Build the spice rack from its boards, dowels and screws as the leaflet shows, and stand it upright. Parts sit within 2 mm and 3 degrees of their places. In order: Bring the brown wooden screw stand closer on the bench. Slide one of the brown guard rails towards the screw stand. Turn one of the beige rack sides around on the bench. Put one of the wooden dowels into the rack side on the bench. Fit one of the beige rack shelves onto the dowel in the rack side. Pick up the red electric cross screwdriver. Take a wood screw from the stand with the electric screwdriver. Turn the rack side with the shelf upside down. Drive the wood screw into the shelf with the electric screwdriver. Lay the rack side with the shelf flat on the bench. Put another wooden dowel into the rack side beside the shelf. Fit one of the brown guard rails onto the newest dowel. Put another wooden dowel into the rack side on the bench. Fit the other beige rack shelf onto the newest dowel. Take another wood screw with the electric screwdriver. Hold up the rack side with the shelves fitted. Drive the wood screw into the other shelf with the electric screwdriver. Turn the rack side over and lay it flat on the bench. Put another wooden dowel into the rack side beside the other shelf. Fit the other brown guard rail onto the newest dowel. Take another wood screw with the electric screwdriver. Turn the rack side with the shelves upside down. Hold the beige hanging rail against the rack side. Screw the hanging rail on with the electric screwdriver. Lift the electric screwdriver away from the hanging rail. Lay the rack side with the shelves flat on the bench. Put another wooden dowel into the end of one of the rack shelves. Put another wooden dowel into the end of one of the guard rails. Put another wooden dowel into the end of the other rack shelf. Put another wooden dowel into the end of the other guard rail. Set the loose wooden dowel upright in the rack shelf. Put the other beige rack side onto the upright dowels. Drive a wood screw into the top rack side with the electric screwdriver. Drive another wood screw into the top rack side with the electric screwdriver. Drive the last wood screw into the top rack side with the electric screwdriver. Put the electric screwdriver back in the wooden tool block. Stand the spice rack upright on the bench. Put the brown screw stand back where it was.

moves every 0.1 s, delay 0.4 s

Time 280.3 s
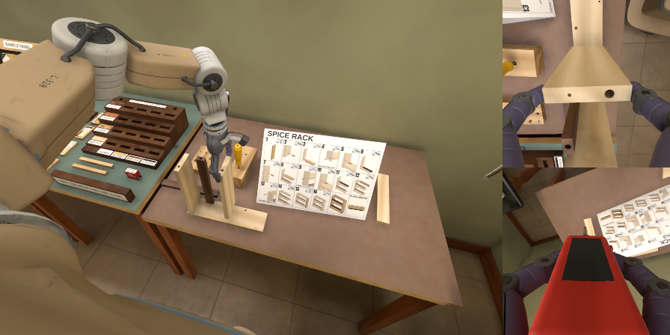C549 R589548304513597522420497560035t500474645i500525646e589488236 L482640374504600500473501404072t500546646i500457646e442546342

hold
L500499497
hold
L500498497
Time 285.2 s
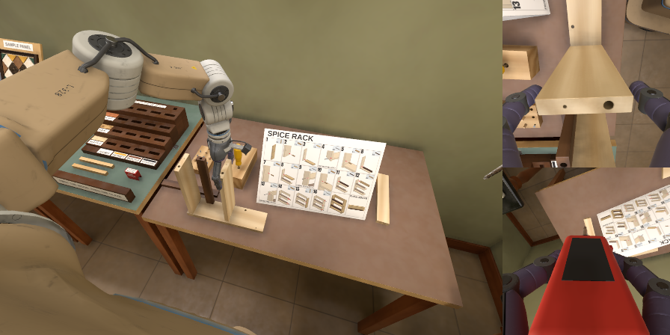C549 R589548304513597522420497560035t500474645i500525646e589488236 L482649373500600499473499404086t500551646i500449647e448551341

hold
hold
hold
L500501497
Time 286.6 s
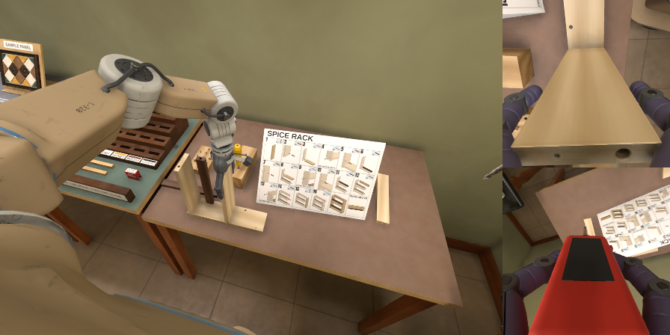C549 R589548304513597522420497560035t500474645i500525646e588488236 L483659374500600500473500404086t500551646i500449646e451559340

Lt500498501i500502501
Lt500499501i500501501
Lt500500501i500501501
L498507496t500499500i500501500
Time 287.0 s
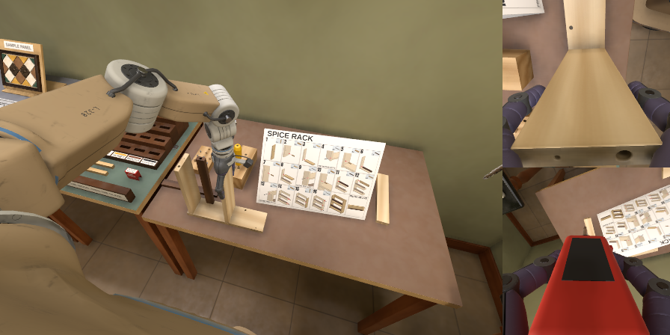C549 R589548305512597522420497560035t500474645i500525646e588489237 L483661374500600500473500404080t500549646i500452646e453560340

L498499496t500499500
L498488497t500499500i500501500
L498473497t500502500i500499500
L499459497t500505500i500495500e490471506
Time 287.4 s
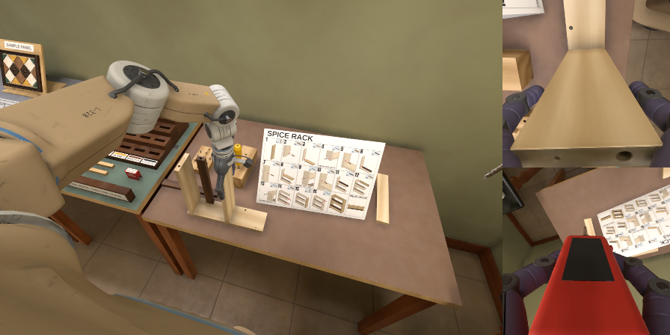C549 R590548305512597522420497560035t500474645i500525646e588489237 L483661374500600500473500404086t500551646i500449646e453560340

L499455497t500509500i500491500e491472504
L499459497e495478503
L500467498e499481501
L501477498e503488501
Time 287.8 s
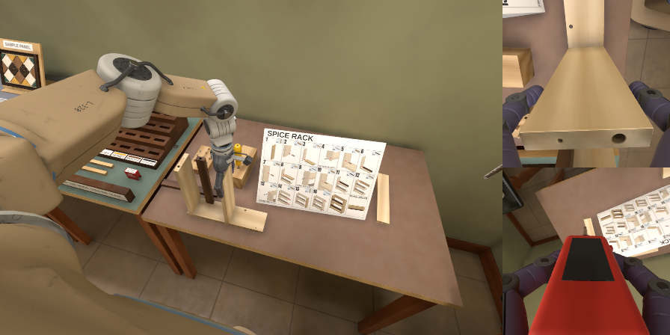C549 R589548304513597522420497561035t500474645i500525646e589488235 L482654373500600500473500404086t500552646i500449646e448552340

L500488498
hold
hold
hold
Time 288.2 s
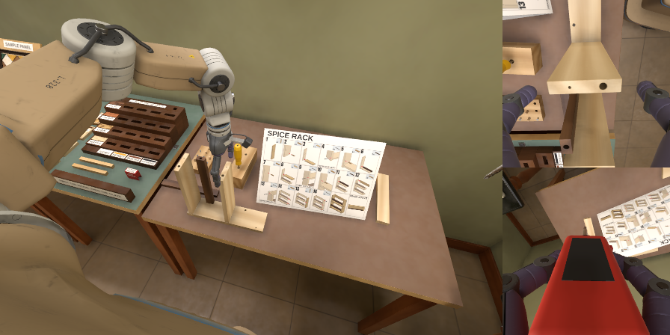C549 R589548304513597522420497560035t500474645i500525646e589488236 L482638373500600501473501404102t500559646i500441646e444544342

hold
B502502505
B506506513
B510510523
B514515532
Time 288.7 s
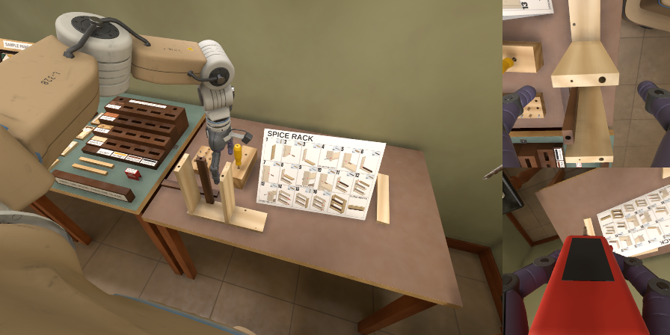C549 R589548304513597522420497561035t500474645i500525646e589488236 L482637373500600500473500404102t500560646i500441646e444544342

B518519541
B522523550
B525526557
B528530564
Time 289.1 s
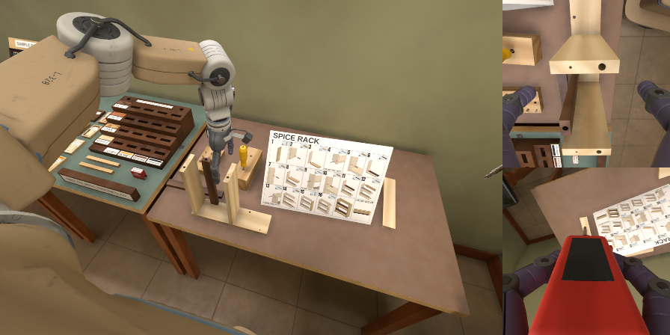C549 R590548305512597522420496560035t500474645i500525646e588489240 L482637374500600500473500404102t500560646i500441646e442544343

L499498498 B530533570
B530534574
B533537579
B534539581
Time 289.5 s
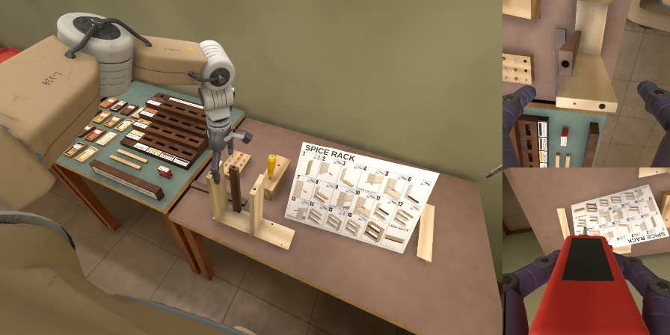C549 R589548304512597522420496560035t500474645i500525646e587489241 L482637373500600500473500404102t500560646i500441646e440544343

B534539581
B534538581
B535539583
B533537579
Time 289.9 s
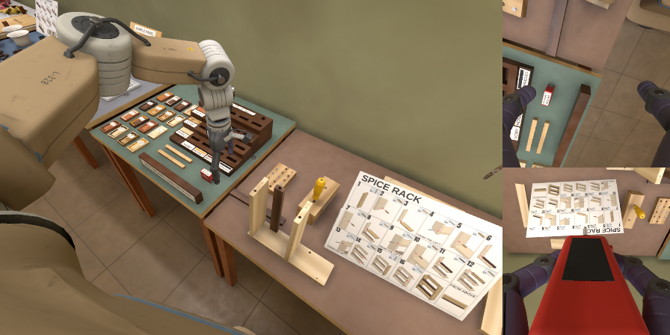C549 R589548304512597522420497561035t500474645i500525646e587488242 L482637373500600500473500404102t500560646i500441646e439544343

B532536576
B530534571
B527531566
B525528560
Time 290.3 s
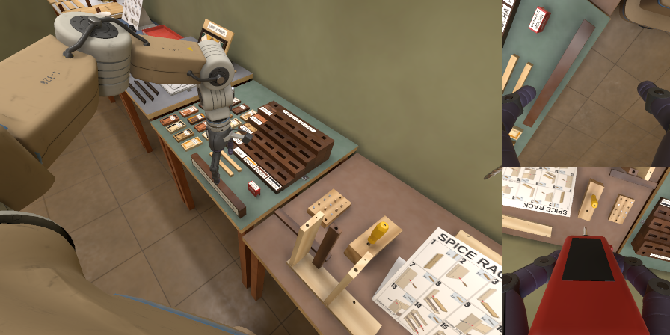C549 R589548304512597522420497561035t500474645i500525646e587488240 L482637373500600500473500404102t500560646i500441646e440544342

B522524552
B519520543
B515516535
B512512526
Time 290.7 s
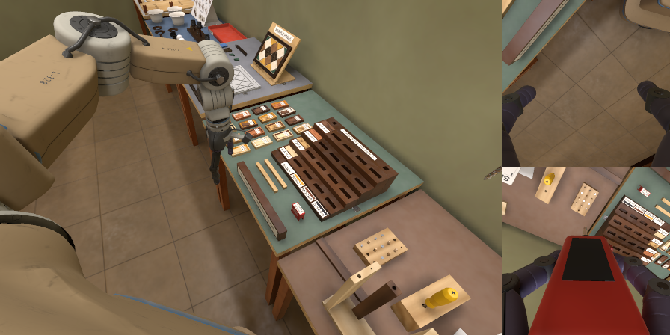C549 R589548304513597521420497561035t500474645i500525646e588488238 L482637372500600500473500404102t500560646i500441646e441544341

B508507517
B503503508
hold
hold
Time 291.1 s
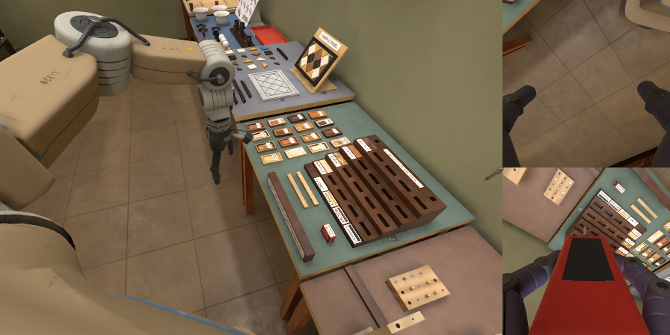C549 R590548304513597522420497561035t500474645i500525646e589488236 L483637372500600500473500404102t500560646i500441646e443544341

hold
hold
hold
hold
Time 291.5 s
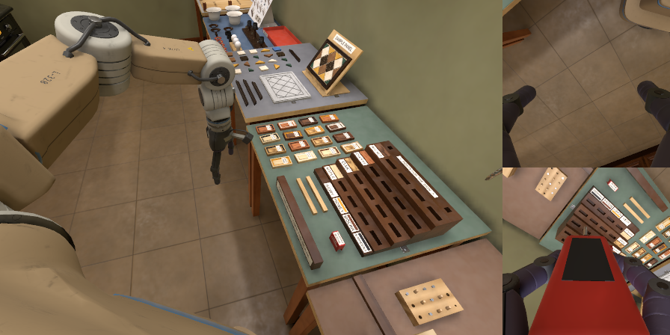C549 R590548304513597522420497561035t500474645i500525646e589488235 L483637372500600500473500404102t500560646i500441646e444544341

hold
hold
R504509495500502501500
R508522495499504501500e512507500
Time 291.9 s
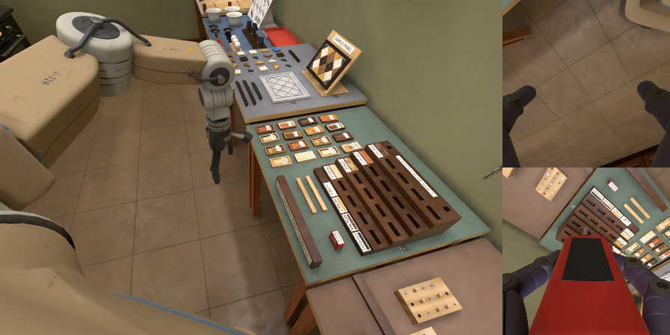C549 R589548304513597522420497560035t500474645i500525646e589488236 L482637373500600500473500404102t500560646i500441646e445544341

R513535494498506502500e515508499
R516545491498507503500e519511499
R518552489498508503500e524518502
R518554489498509503500e525525506
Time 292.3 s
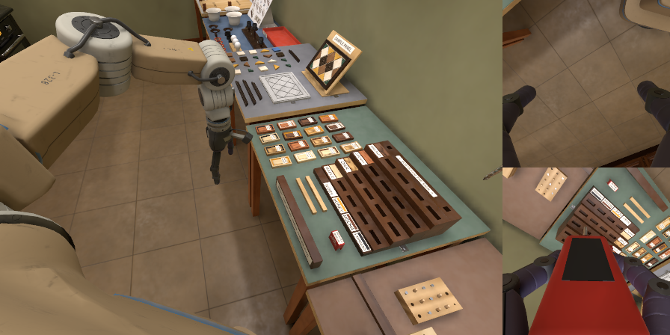C549 R591551304512597521422496562035t500474645i500525646e592490236 L483637373500600500473500404102t500560646i500441646e445544342

R518555490498510503500e527532510
R518553490498509503500e525534510
R519555490498509503500e522535509
R519555490498509503500e518535508
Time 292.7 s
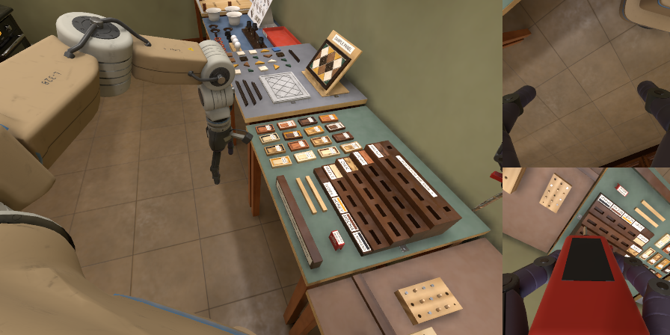C549 R597572301511598517429496570035t500474645i500525646e602497236 L482637373500600500473500404102t500560646i500441646e444544342

R519554490498509503500e515535508
R518553490498509503500e512536508
R518553491498509503500e511539507
R518553491498509503500e511544505
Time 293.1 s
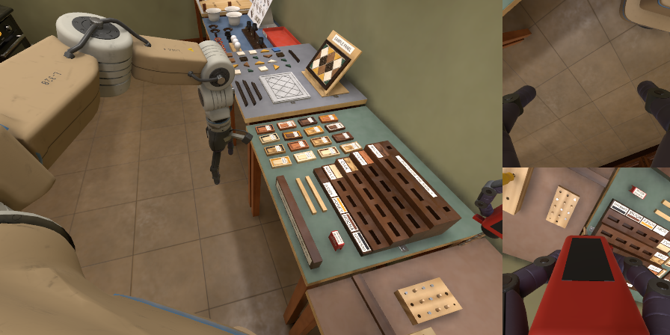C549 R605596298508599512440496580035t500474645i500525646e611511238 L482637373500600500473500404102t500560646i500441646e444544342

R518553491498509503500e507545506
R519554490498509503500
R519554491499509503500
R518552491499509502500
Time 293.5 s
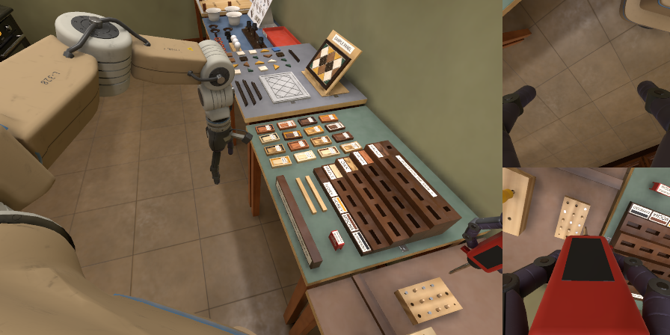C549 R613621294505600507451496587035t500474645i500525646e617528241 L482637373500600500473500404102t500560646i500441646e444544342

R517550491498509502500
R514544493498508502500
R511534495499506501500
R507523496500504501500
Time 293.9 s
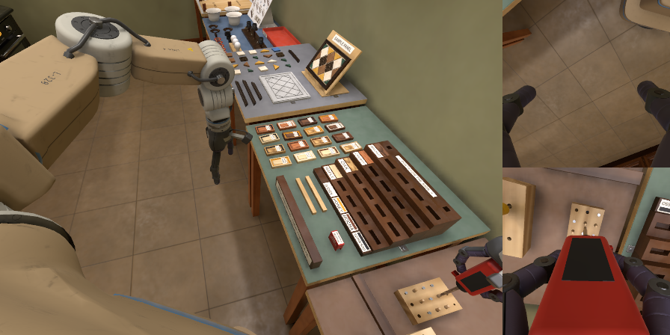C549 R621645291501600504464497593035t500474645i500525646e617546242 L482637373500600500473500404102t500560646i500441646e444544342

R503509497
hold
hold
hold
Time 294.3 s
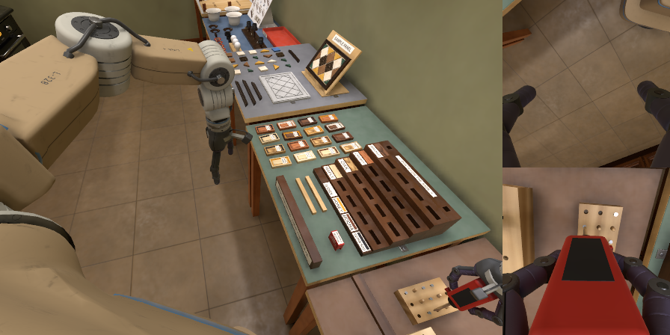C549 R627664288498600500474499597035t500474645i500525646e612561245 L482637373500600500473500404102t500560646i500441646e444544342

hold
hold
hold
R500497497
hold
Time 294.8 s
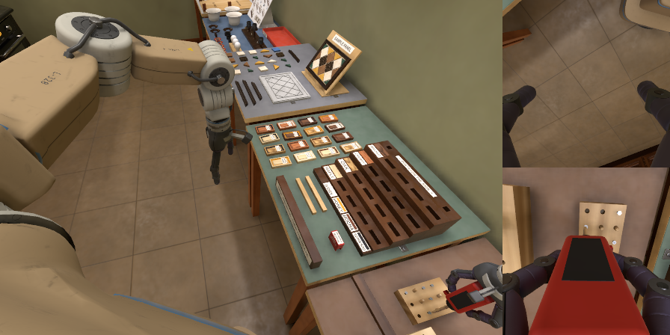C549 R627665288498600501475499597035t500474645i500525646e612562245 L482637373500600500473500404102t500560646i500441646e444544342

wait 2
R500500499
R500502500
R500501500e490512505
Re493509503
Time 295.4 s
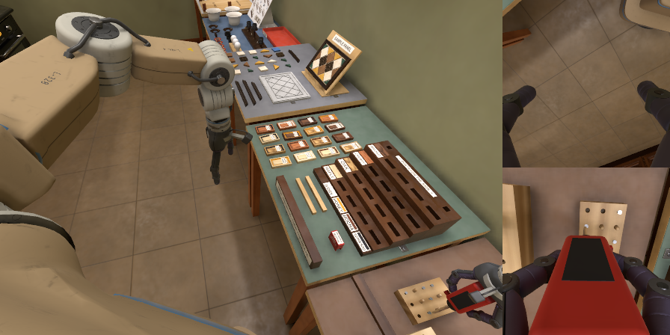C549 R628665288498600501475499597035t500474645i500525646e612561245 L482637373500600500473500404102t500560646i500441646e444544342

hold
hold
hold
hold
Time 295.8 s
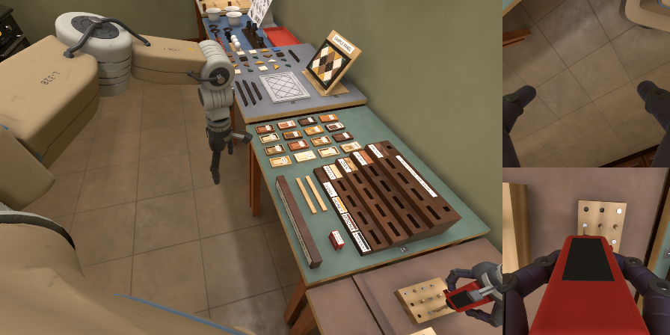C549 R628666289497600501475499597035t500474645i500525646e610564246 L482637373500600500473500404102t500560646i500441646e444544342

R498497497
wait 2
R499498497
R499499497
R499501497
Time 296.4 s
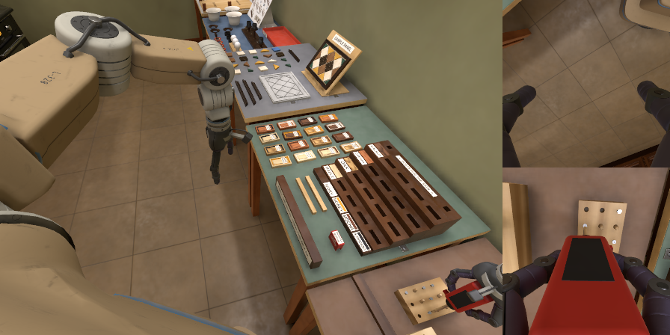C549 R628666289498600501475499597035t500474645i500525646e610564246 L482637373500600500473500404102t500560646i500441646e444544342

R499502497
R499502497
R499502497
R499501497
R498502497
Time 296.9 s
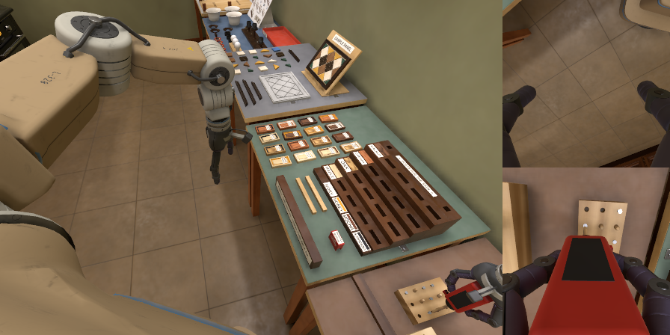C549 R628668289497600501475499597035t500474645i500525646e609566246 L482637373500600500473500404102t500560646i500441646e444544342

hold
hold
hold
hold
